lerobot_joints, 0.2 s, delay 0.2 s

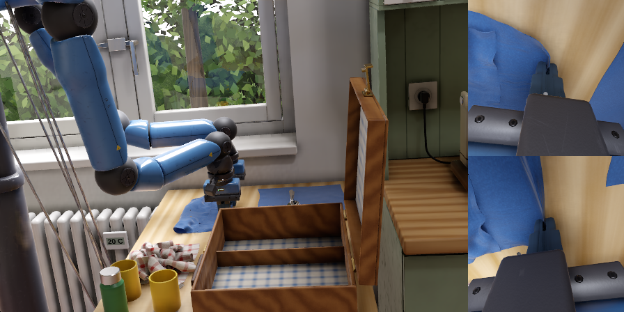R joints -18 2 92 0 -94 -39, 429 -99 13, 0 0 -100, 84 -54 0, 2. L joints -22 19 69 0 -88 79, 518 42 13, 0 0 -100, 84 -54 0, 2. Torso joints 770. Base. Camera -184 -1514 659, 40 87 -28, 89 -45 -10
{"right_j1.pos": -18.4, "right_j2.pos": 2.0, "right_j3.pos": 91.6, "right_j4.pos": 0.1, "right_j5.pos": -93.6, "right_j6.pos": -39.0, "right_grip.pos": 2, "left_j1.pos": -21.6, "left_j2.pos": 19.4, "left_j3.pos": 68.6, "left_j4.pos": -0.1, "left_j5.pos": -87.8, "left_j6.pos": 78.9, "left_grip.pos": 3, "t1.pos": 770.4, "forward.pos": 0.0, "left.pos": 0.0, "turn_left.pos": 0.0}

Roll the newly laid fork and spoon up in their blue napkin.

{"right_j1.pos": -18.8, "right_j2.pos": 1.7, "right_j3.pos": 91.3, "right_j4.pos": 0.1, "right_j5.pos": -93.1, "right_j6.pos": -38.6, "right_grip.pos": 5, "left_j1.pos": -21.5, "left_j2.pos": 18.9, "left_j3.pos": 68.8, "left_j4.pos": -0.2, "left_j5.pos": -87.7, "left_j6.pos": 78.8, "left_grip.pos": 4, "t1.pos": 769.8, "forward.pos": -0.1, "left.pos": 0.1, "turn_left.pos": 0.0}
